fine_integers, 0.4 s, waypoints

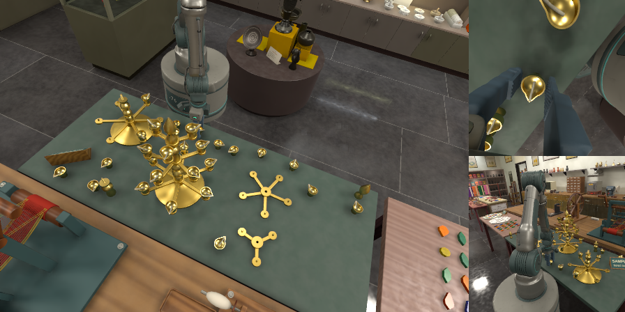R 265 223 22, -3 -1 -100, -92 -39 3, 44. Base. Camera 874 710 878, -53 -26 -81, -54 84 9
26469,22299,2203,26019,-17147,-262,4384,0,0,0

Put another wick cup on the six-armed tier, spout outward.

26710,22448,1509,26040,-17162,-252,4391,0,1,0
